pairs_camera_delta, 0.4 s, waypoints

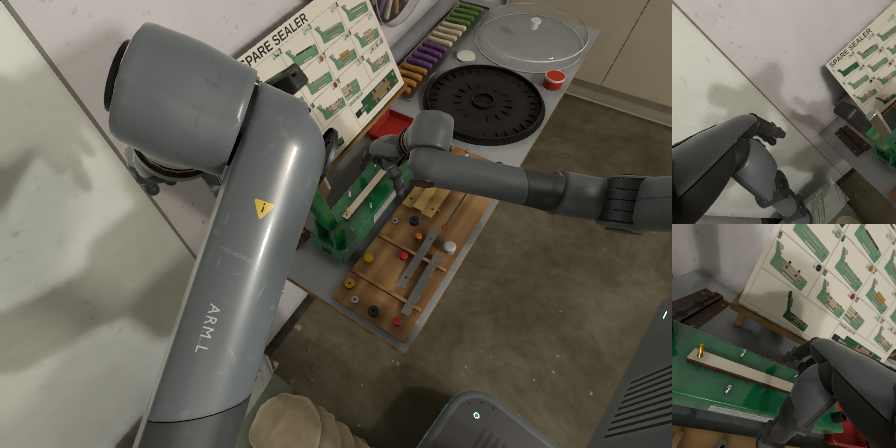R 108 -109 931, 6 58 82, -61 -62 48, 71, tips 17 -13 122, 29 105 124, 6 44 75, -13 40 67. L -147 -33 455, 7 55 83, 74 53 -42, 96, tips 17 13 122, 29 -106 123, 6 -107 125, -18 -107 121. Base. Camera 1660, -7 -55 -83

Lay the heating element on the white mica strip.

R: position x=+11 y=+13 z=-14 rotation rx=+0.7 ry=+2.2 rz=+2.9 grip=-24 thumb thumb_x=+0 thumb_y=+19 thumb_z=+2 index index_x=-1 index_y=-13 index_z=+1 middle middle_x=+0 middle_y=+0 middle_z=+0 ring ring_x=+0 ring_y=+0 ring_z=+0 | L: position x=+0 y=+0 z=+0 | base forward=+0 left=+0 turn_left=+0.0
